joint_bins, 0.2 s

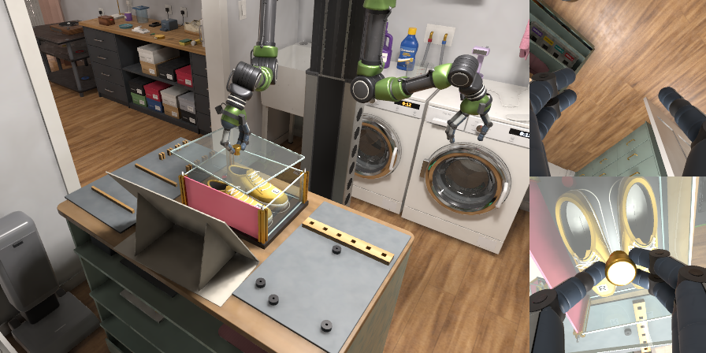R joints -24 13 99 -19 -81 -150, 553 -47 1091, -7 -1 -100, -99 14 6, 20, tips 0 -18 144, 12 19 146, -12 19 146. L joints 77 -8 127 -28 -90 -140, 112 577 1116, 0 0 -100, -57 82 0, 81, tips 0 50 146, 12 -48 147, -12 -49 147. Torso joints 837. Base. Camera 1478 670 1748, -70 -46 -55, -55 84 0

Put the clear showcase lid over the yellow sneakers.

124 131 115 134 140 122 10 128 128 128 128 128 128 128 128 128 128 128 128 128 128 128 166 128 128 128 128 128 128 128 128 128 128 128 128 128
